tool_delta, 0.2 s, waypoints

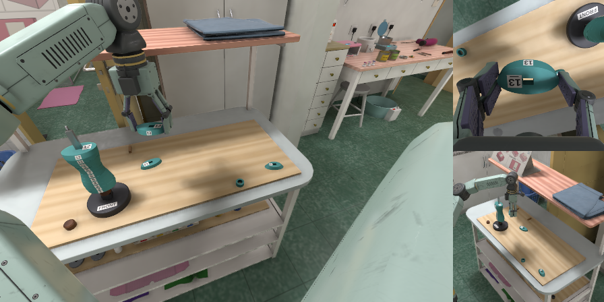R -196 286 443, 4 100 -4, -100 4 3, 78. Base. Head -43 40. Camera 543, 0 64 76, 100 0 0

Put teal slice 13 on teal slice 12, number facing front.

R523539474498497484495 B500500500
